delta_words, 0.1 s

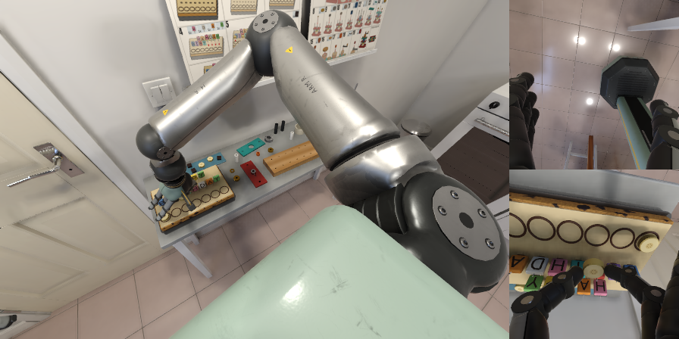R -250 550 334, -21 95 22, -72 0 -69, 23, tips 0 -21 145, 23 95 136, 0 19 146, -23 93 137. L -480 400 -47, 0 100 0, 80 0 61, 126, tips 0 76 145, 23 -74 147, 0 -74 147, -23 -74 147. Base. Head -37 51. Camera 661, 0 77 63, 100 0 0

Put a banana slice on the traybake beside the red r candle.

R right 5 down 27 near 14 ccw 1 close 15t500502500i500503498m500497499r500505495 L right 0 tipaway 0 B500500500
